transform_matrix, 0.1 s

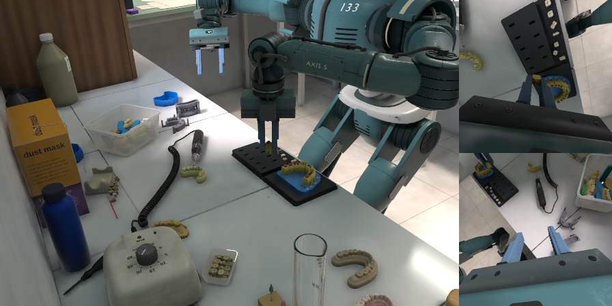R 396 -181 142, 32 54 -77, 86 -51 0, 50. L 446 177 80, 0 -1 -100, -81 59 -1, 15. Base. Camera 895 838 515, -41 -77 -49, -87 50 -6
right matrix: 0.392 0.861 0.325 0.396 0.667 -0.509 0.544 -0.181 0.633 0.003 -0.774 0.142; gripper: 0.050
left matrix: -0.589 -0.808 0.003 0.446 -0.808 0.589 -0.009 0.177 0.006 -0.007 -1.000 0.080; gripper: 0.015
base: 0.000 0.000 0.000

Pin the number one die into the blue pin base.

right matrix: 0.393 0.861 0.325 0.396 0.667 -0.509 0.543 -0.181 0.633 0.003 -0.774 0.142
left matrix: -0.794 -0.608 -0.001 0.444 -0.608 0.794 -0.001 0.211 0.001 0.000 -1.000 0.080; gripper: 0.000
